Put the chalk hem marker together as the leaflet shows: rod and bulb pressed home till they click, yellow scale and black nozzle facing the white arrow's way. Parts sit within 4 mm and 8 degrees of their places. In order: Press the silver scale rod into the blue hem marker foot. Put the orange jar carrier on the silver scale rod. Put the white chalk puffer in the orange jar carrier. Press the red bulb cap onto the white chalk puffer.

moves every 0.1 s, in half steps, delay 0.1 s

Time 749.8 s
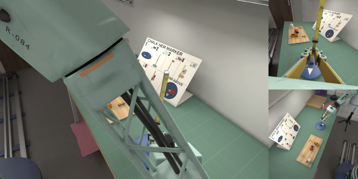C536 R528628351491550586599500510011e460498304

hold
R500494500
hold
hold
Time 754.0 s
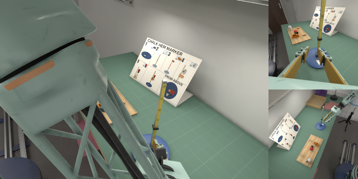C536 R517627339500552585598516490057e452486295

R458490513494524528529
R460490512494524528500
R460490512492524529500
R458490513494524528500
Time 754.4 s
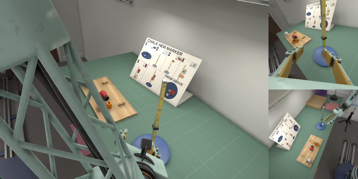C536 R508625342507556582589534469093e446474297

R460490512494524528500
R459492510494524528500
R457490511494524528500
R460490512493524526500
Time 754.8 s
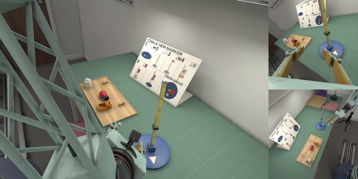C536 R499623344512561578572549450093e441464299

R462492515494524528500
R461492518494524528500
R463494519494524528500
R462496522494524528500
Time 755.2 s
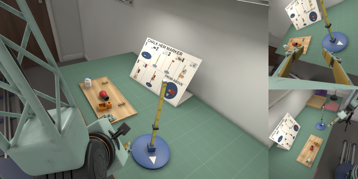C536 R490621347515567573549559436093e436454304

R466498524493524526500
R468500528493524526500
R470500531494524528500
R474504533494524528500
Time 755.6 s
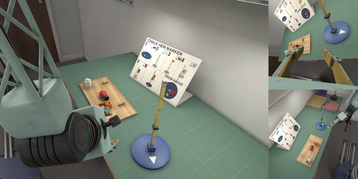C536 R482621353515573567522563426093e433447311

R475504535495524525500
R479504537495526525500
R482508538494526528500
R487510539494524528500
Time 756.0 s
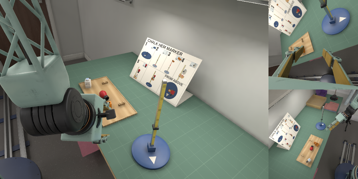C536 R477622361514578561494562422093e432443321

R491510541495524525500
R491510541495526525500
R493512540493526526500
R495512541493526526500
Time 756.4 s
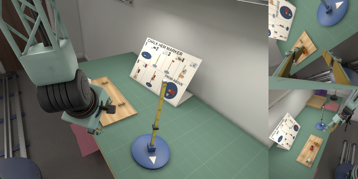C536 R475625370509583555466555423093e433442332

R495512541495526525500
R495512541495526525500
R495514541496526527500
R497514540495526525500
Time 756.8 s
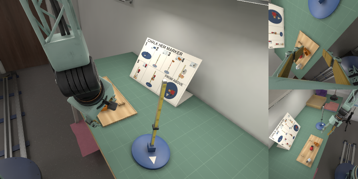C536 R474627379503587550441542431093e435442342

R497512540495528525500
R497510543495528525500
R495512541495526525500
R494514542496526524500
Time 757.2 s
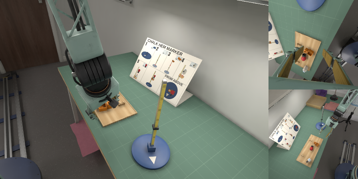C536 R473630388496589546421525444093e438444351

R495514544496526524500
R498516552496526524500
R495520563496526524500
R493522564498520518500
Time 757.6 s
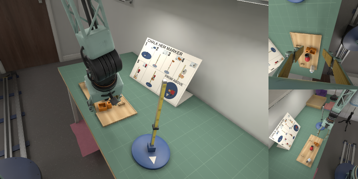C536 R472634399488589544408507461093e441449361

R493522552499510510500
R496520534499504503500
R499514517
R499508506
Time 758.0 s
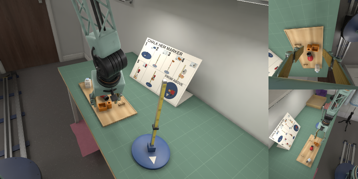C536 R471638409485589543405499468093e444453368

hold
R500500500
hold
hold
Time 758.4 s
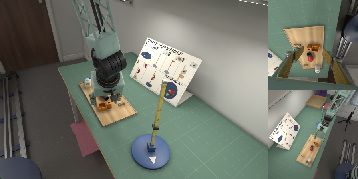C536 R471639409485589544405500468093e444453368

R497518509503500501500
R492536522
R493546526
R492540522
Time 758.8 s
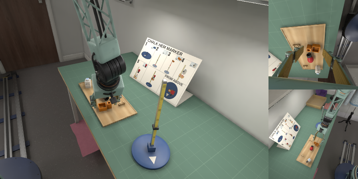C536 R469646413484588545405500468093e448458371

R495532515
R498520511
R496508505
hold
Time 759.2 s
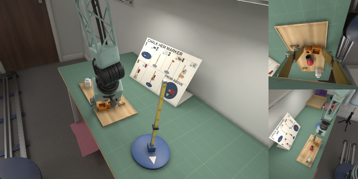C536 R469651415485588545405500468093e450462373

R500500500
R502500499500500500460
R500500500500500500460
R500500500500500500460
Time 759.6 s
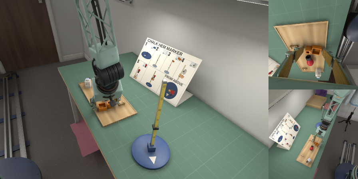C536 R469651415485588545405500468085e450462373

R500500500500500500460
R500500500500500500460
R500500500500500500490
R500500500500500500490
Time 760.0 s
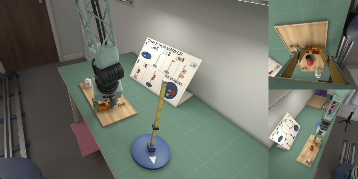C536 R468651415485588545405500468069e450462373

R500500500500500500490
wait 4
R500488500
R500474500
R500460500
R500458500
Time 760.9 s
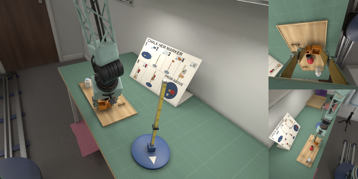C536 R469646415486588545405501468069e447458373

R500462500
R500474500
R500486500
hold
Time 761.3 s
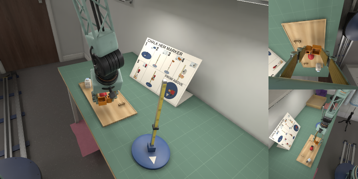C536 R469639415485588545405500468069e443453372

hold
R500486500
R502466499501498497500
R507440493501490490500
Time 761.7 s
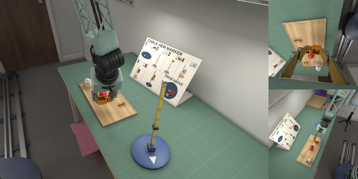C536 R469636415485588545406501467069e441450372

R516424487502482484500
R521428481504474483500
R525444479504468483500
R526458478503466486500
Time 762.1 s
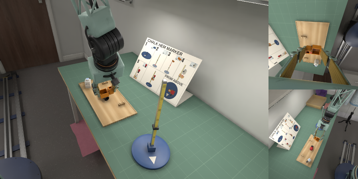C536 R473621411489589544414514451069e432439368

R525462477501466487500
R525466477500466486500
R524466478499466484500
R525466479499468484500
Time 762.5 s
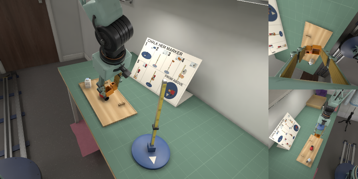C536 R479613406488590542432523430069e429435365

R525466479497468485500
R524466478499466487500
R524466478499466487500
R526468478496466486500
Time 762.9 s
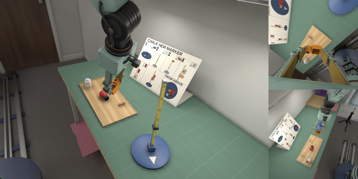C536 R484605401488592538455529415069e426432363

R525468479496466486500
R525466479494466487500
R524466478494466487500
R525466479494466487500
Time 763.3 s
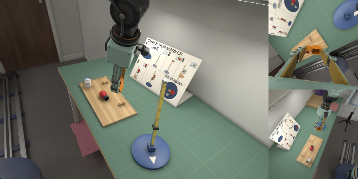C536 R489598397488594532483530406069e423429363

R524468478492466488500
R524466478492466488500
R524466478493466490500
R524466478492466491500
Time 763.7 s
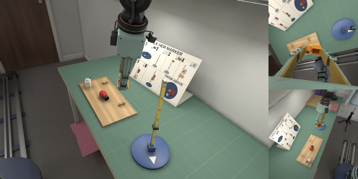C536 R495590392489596525511526404069e420426363

R526468478489466490500
R525466479489466490500
R524466478489466490500
R525466479489466490500
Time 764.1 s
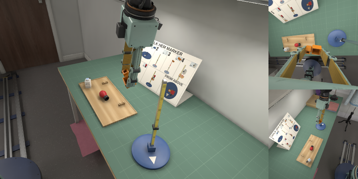C536 R500582387490598515537518409069e417425365

R525466479488466493500
R526466478488466493500
R525466477487466494500
R525464477487466494500
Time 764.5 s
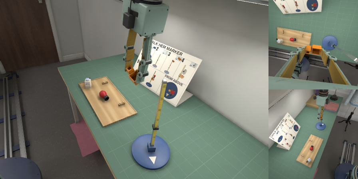C536 R506575382493600506561509421069e416423366

R524466478485466495500
R525466477485466495500
R525464477483468496500
R525462477483468496500
